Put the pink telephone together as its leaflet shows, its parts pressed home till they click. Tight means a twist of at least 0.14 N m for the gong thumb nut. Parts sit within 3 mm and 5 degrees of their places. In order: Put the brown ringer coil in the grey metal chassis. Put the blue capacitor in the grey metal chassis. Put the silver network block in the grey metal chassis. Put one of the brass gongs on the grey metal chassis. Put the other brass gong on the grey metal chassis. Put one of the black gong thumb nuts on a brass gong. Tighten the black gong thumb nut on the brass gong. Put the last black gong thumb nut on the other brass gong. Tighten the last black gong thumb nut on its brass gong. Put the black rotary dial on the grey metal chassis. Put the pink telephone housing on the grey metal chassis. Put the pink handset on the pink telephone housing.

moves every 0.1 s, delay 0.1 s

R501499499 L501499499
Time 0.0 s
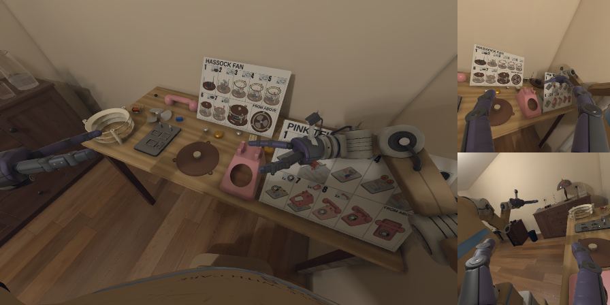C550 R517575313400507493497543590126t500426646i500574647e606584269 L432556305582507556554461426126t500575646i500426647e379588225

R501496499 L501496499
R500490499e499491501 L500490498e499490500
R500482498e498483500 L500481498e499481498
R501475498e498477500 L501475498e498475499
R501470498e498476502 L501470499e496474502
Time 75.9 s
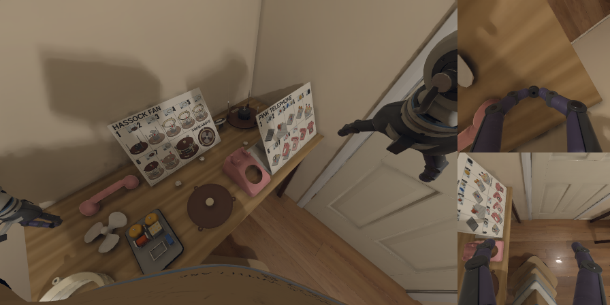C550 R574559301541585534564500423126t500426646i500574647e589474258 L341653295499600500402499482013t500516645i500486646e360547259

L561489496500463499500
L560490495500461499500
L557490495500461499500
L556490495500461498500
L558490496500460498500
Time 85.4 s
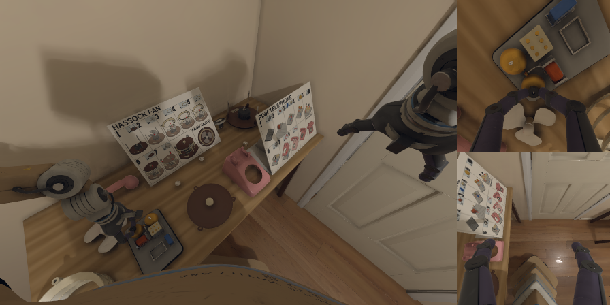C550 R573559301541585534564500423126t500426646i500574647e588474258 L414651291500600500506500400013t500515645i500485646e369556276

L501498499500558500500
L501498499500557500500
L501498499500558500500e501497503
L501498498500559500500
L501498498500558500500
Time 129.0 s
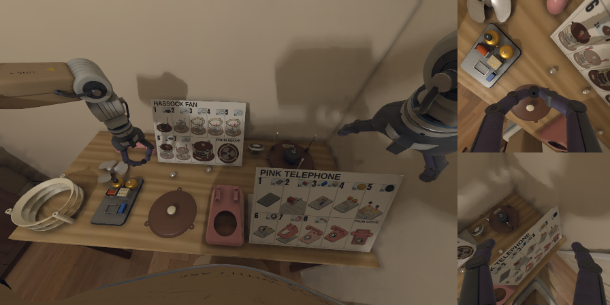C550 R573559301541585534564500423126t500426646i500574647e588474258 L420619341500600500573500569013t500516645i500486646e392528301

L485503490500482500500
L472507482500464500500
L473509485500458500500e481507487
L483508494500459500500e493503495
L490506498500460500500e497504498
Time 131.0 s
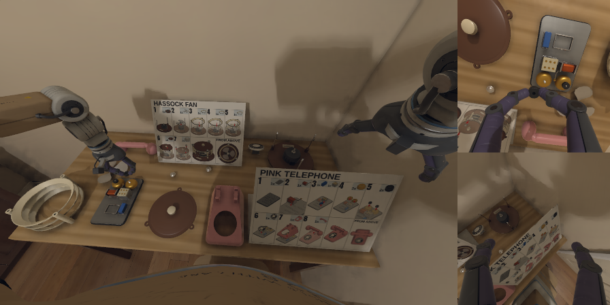C550 R573559301541585534564500423126t500426646i500574647e588474258 L399632337500600500402500478013t500516645i500486646e380541292

L494504499500461500500
L494504499500460500500
L494505499500460500500
L494504498500461500500
L494505498500460500500
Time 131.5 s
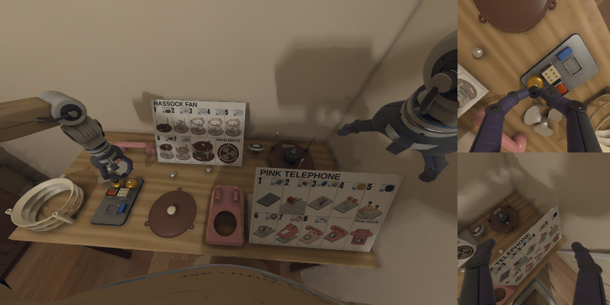C550 R573559301541585534564500423126t500426646i500574647e588474258 L395636337500600500440500420013t500516645i500486646e379543291

L494505498501460500500
L493506499501460500500
L493506498500461500500
L493507498500461500500e502505502
L493507499501460500500
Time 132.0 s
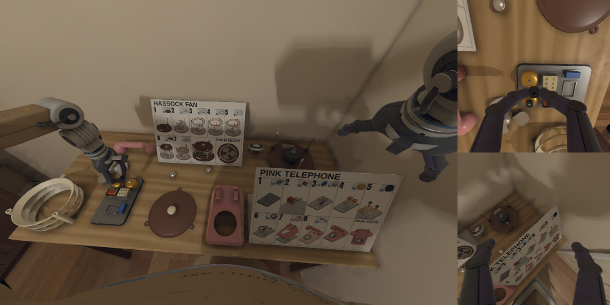C550 R573559301541585534564500423126t500426646i500574647e588474258 L392639336500600500506500400013t500516645i500486646e378547290

L494509499501460500500
L494511498500463500500
L496511498500472500500
L499510499501482500500
L500505499
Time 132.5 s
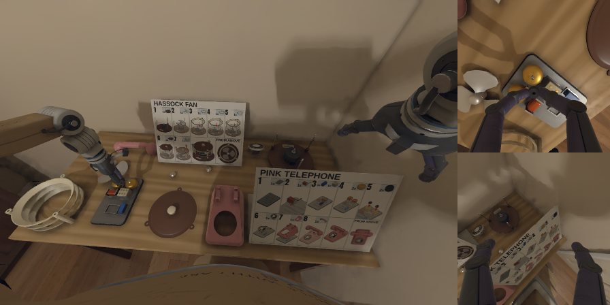C550 R573559301541585534564500423126t500426646i500574647e588474258 L388645336500600500563500422013t500516645i500486646e379551289

L501501498500498500500
hold
hold
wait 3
L500497499
hold
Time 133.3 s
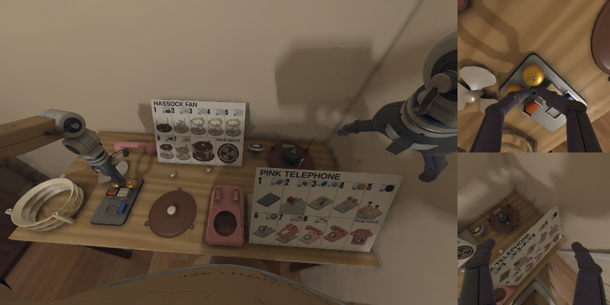C550 R573559301541585534564500423126t500426646i500574647e588474258 L388647336500600500566500425013t500516645i500486646e379553289

hold
hold
L506500502
L510501506500501501500
L510503506500502501500
L506504504
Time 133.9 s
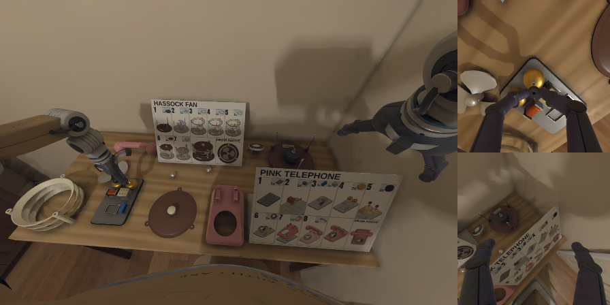C550 R573559301541585534564500423126t500426646i500574647e588474258 L390647338500600500565500424013t500516645i500486646e381553291

L503505501
L502505499
L501506498
L501506498
hold
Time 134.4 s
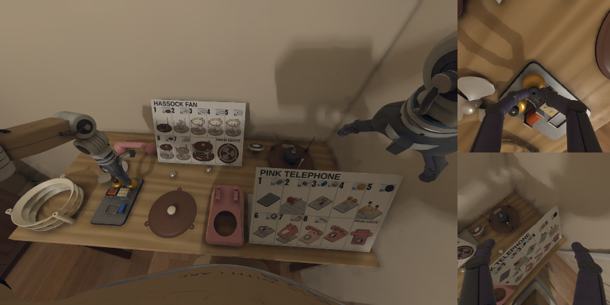C550 R573559301541585534564500423126t500426646i500574647e588474258 L391651339500600500564500424013t500516645i500486646e383555293

hold
hold
L500500499500523500500
L500499499500545500500
L501499498500556500500t500486494i500519492e502492505
L501499498500557500500
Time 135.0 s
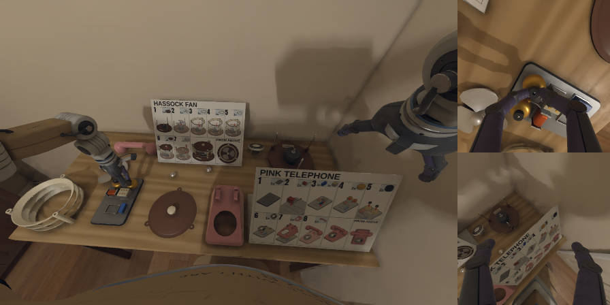C550 R573559301541585534564500423126t500426646i500574647e588474258 L391652339500600500539500408013t500516645i500486646e384555293

L501499498500557500500
L501499498500557500500
L501499498500557500500
L501499498500556501500e505492507
L501499499500556501500
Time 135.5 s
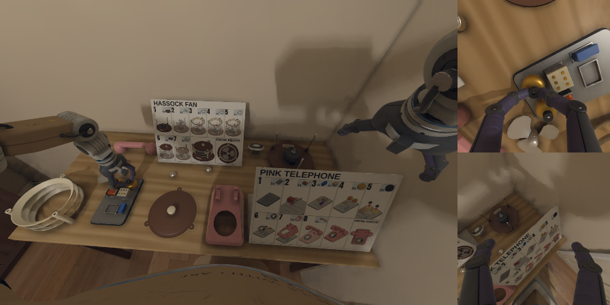C550 R573559301541585534564500423126t500426646i500574647e588474258 L391651339500600500443500418013t500515645i500485646e384551294

L500499499500556500500
L500499498500557500500
L500499498500557500500
L500499498500557501500
L500499498500556501500e504499504
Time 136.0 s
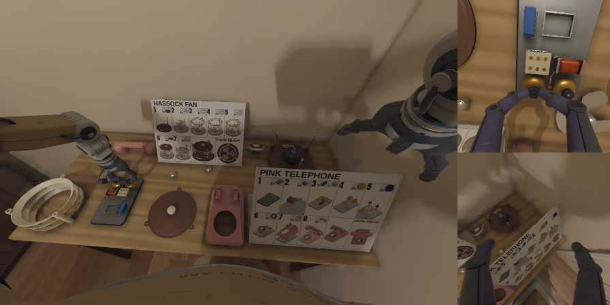C550 R573559301541585534564500423126t500426646i500574647e588474258 L391651339501600500400501504013t500515645i500485646e385547296

L501499498500556501500e502502501
L500500498500555500500
L500500498500555500500e502502501
L501499498500556500500e502503501
L500499498500556501500
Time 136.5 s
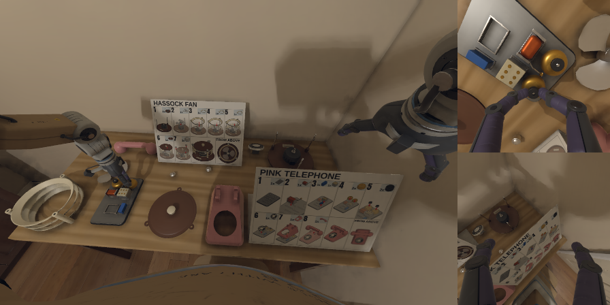C550 R573559301541585534564500423126t500426646i500574647e588474258 L391651339500600500449500586013t500515645i500485646e385546297

L500499498500556500500e502501501
L500499498500557500500e501503500
L500499498501556500500
L500499499501556501500e502501503
L500499499500557501500e503503502
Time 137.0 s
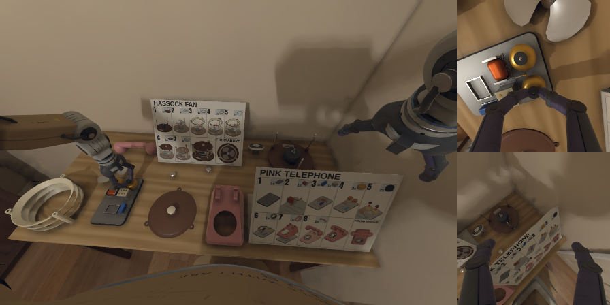C550 R573559301541585534564500423126t500426646i500574647e588474257 L391651339500600500544500590013t500515645i500485646e385546296

L500499498500557500500
L500500499500556500500t500490496i500515494e502501500
L500499499500556500500t500496499i500505499
L500499499500552500500t500501500i500499500
L500499499500534500500t500503500i500497500
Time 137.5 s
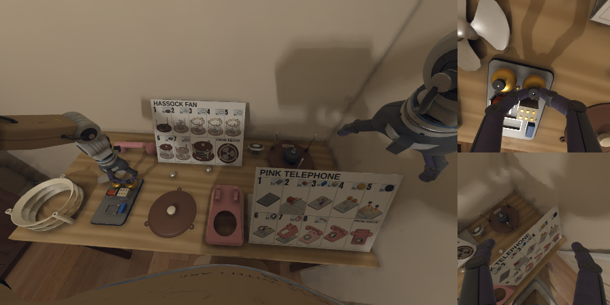C550 R573559301541585534564500423126t500426646i500574647e588474258 L391652339500600500599500511014t500516645i500485646e386546297

L501499498500514500500
hold
L501498499
Li500498500
Lt500501500
